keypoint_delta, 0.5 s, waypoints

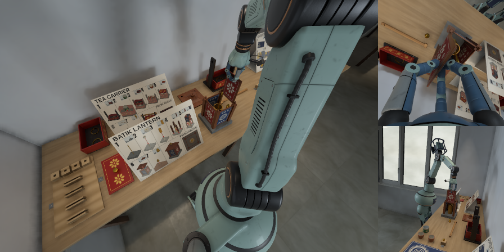R 226 424 560, 5 100 5, -87 7 -49, 1, tips 0 -12 146, 5 4 145, -6 4 145. Base. Head -32 57. Camera 1550, 0 84 54, 100 0 0

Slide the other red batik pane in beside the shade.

R500595499497499498504499503t500509495i490493493m510494494 B500500500 E500500
